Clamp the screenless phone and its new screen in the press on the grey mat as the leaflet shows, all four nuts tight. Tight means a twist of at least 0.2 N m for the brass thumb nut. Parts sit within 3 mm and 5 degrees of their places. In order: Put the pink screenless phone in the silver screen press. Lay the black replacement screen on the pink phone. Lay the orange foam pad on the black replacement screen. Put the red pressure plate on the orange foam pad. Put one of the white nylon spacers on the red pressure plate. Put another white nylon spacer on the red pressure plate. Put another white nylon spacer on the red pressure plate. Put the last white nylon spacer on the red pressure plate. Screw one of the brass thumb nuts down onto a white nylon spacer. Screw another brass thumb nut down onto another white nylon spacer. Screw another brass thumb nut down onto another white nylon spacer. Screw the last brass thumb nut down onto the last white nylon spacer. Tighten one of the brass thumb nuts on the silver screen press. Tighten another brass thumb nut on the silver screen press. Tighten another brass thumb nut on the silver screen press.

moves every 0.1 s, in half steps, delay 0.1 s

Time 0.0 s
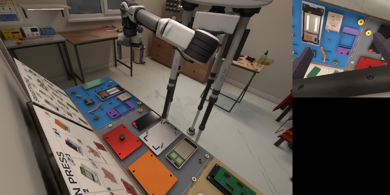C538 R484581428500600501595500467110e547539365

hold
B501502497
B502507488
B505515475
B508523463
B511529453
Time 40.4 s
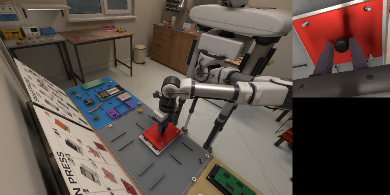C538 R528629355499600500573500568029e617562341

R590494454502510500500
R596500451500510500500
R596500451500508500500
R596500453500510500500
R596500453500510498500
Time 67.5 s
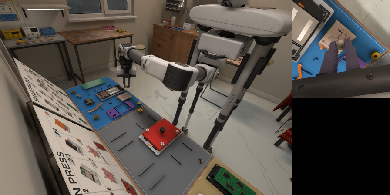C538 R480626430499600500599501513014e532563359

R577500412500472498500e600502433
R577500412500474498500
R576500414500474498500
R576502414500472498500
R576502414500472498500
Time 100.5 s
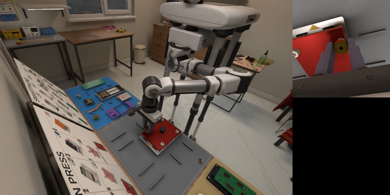C538 R510632355500600500442500581025e599573374

R500502500500614500500
R500502500500616498500
R500502500500616498500e500522496
R500502500500616500500
R500502500502614500500
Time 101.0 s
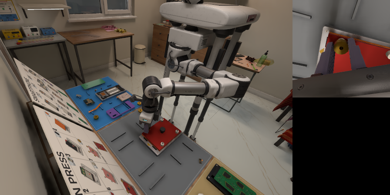C538 R510632355500600500550501587025e599579373

R500502500502614498500
R500502500500616498500
R500502500500616500500
R500502500500614500500
R500502500500614500500e496518498
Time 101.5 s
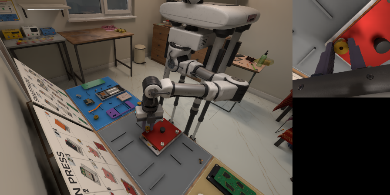C538 R510632355500600500600500501025e599582373

R500502500500616498500
R500502500500616498500
R500502500500616498500
R500502500500608498515
R500502500500572500508
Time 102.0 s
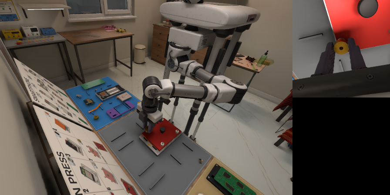C538 R510632355500600500553500415025e598585372

R500500500500534500500
hold
hold
hold
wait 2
R500480502
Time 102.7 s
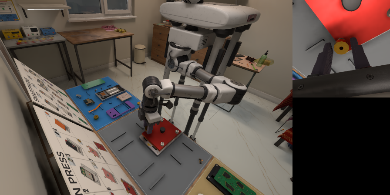C538 R510632355500600500539500408033e598585372

R499464508502496498507
R493468527502466498500
R488488549500432500500
R485498565498410500500
R484500573500404500500
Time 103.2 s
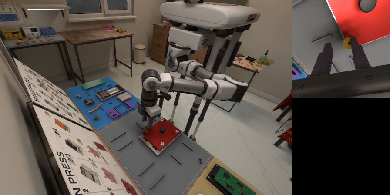C538 R509627362500600500567500425039e597580372

R483500575500402500500
R483500575500400500500
R484500573500400500500
R482500572500400502500
R484502569500400502500
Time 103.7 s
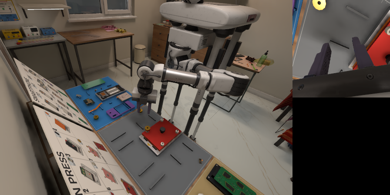C538 R504627382501600500600499505040e593572371

R487504563502404500500
R488516553502422500500
R489528543502446500500
R493538527500472500500
R499538512500490500500
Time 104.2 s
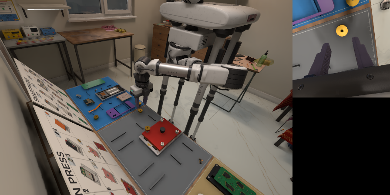C538 R501631396500600501575499567040e587566370

R500524502
R500508500
hold
hold
R500516500500500500495
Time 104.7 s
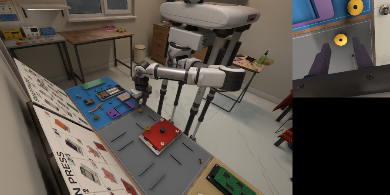C538 R501635396500600500573500568040e587568369

R498532500
R498536500500500502500
R500530500500500502505
R502520500
R500508500500500500484
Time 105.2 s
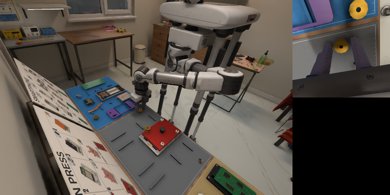C538 R501643397499600500573500568035e586571368

R500502500
hold
hold
hold
hold
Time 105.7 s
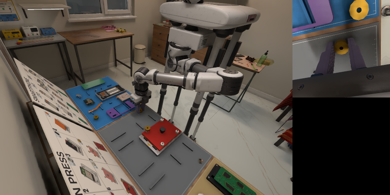C538 R501643397500600501573500568024e586571368

R500496500
R500476498
R502450498500498500500e509484507
R509432493500492500500
R518428486500478500500
R520448482500444500500
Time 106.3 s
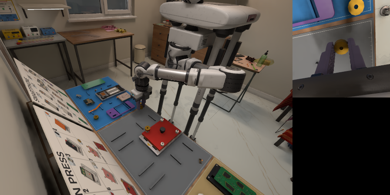C538 R501634396499600500572500570024e588568370

R518472484500412500500
R518488484500394498500
R522492482500390498500e527470525
R527496479500390500500e534498520
R529498477500392500500e536498522
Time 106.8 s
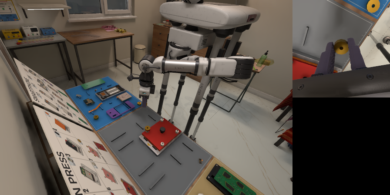C538 R507626391500600500494500600024e598559377

R529500475498392500500e534502520
R529500475498390500500e532506520
R529500477498390500500e531494524
R531500477500390498500e528494523
R531500477500390498500e528504519
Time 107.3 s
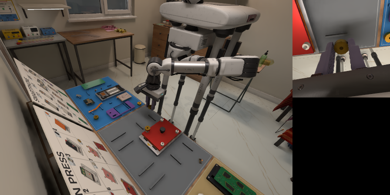C538 R515626385500600500413500550024e606559383

R529500475500390500500e527494525
R529500475498390500500e526496523
R529500477498390500500e526504521
R529500477500390500500e524496523
R529500477500392498500e524508517
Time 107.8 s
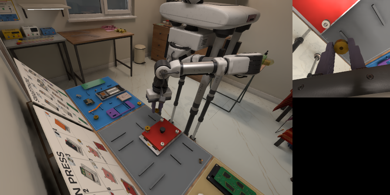C538 R523626378500600500411500454024e613559389

R529498477500396498500e520506516
R527502479500404500500e518492522
R520506484498428500500e510482519
R511512491498456500500
R504508496500480500500
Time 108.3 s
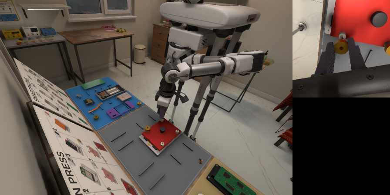C538 R529627374500600500468500405024e616558393

hold
hold
R500500500
R500502500
R500510498
R500518498
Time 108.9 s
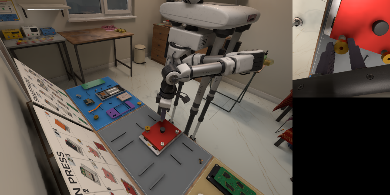C538 R529628373500600500476500403024e617558393

R498518498
R498512500500506500500
R500506498500544500500
R500502498500586500500
R500502498500608500500
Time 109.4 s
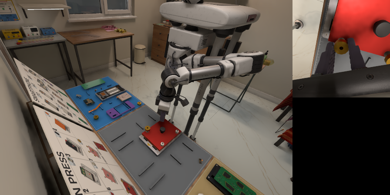C538 R529631373500600500465500406024e617560392

R500502500500612500500e505540491
R500502500500612500500
R500502500502612500500
R500502500502612500500
R500502500500614500500
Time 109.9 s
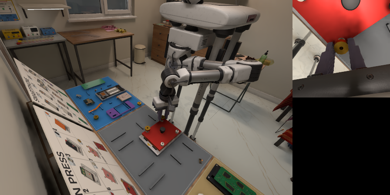C538 R529631373500600500403500478024e618569390

R500502500500614500500
R500502500502612500500
R500502500502612500500e503534494
R500502500502614500500
R500502500500614500500
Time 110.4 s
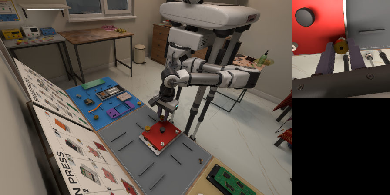C538 R529631373500600500437500578024e618578388

R500502500500612502500
R500502500502612500500
R500502500502612500500
R500502500502612500500
R500502500502612500500
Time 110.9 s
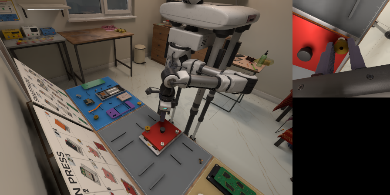C538 R529631373500600500532500595024e618584387

R500502500500614500500e500498500
R500502500500614500500e504488502
R500502500500612500500
R500502500502612500500
R500502500502612500500e500514498
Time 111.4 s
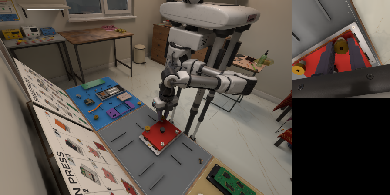C538 R529631373500600500595500532024e618584387

R500502500502612500500e504486502
R500502500500612502500
R500502500500612502500
R500502500502612500500
R500502500502604500500
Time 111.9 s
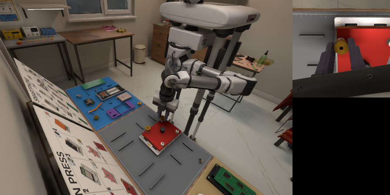C538 R529631373500600500577500437024e618585387

R500502500502566500500
R500502500500526500500
hold
hold
R500500500500500500500
